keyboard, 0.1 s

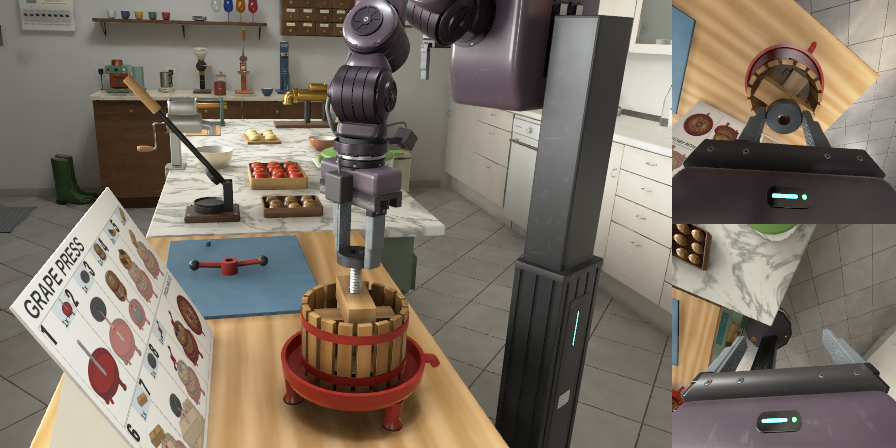R 292 104 1696, 0 100 0, 76 0 65, 110. L 35 278 737, 0 100 0, 62 0 -78, 51. Base. Camera 500, 1 31 95, 100 -3 0

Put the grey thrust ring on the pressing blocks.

L> f4 x13
